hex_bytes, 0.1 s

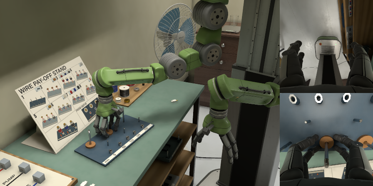R -159 723 1083, 0 100 0, -58 0 -81, 38, tips 19 -28 147, 18 26 146, -18 29 146, -18 -27 146. L 255 677 872, 0 100 0, -74 0 67, 126, tips 18 74 147, 18 -74 147, -18 -74 147, -18 74 147. Base. Camera 748, -1 45 89, 100 3 0

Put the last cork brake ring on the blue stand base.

7FF8017BD800800800B2A8008008008008008008007EF800800800800800800800800800800000800800800800800800800800800800800800800800800
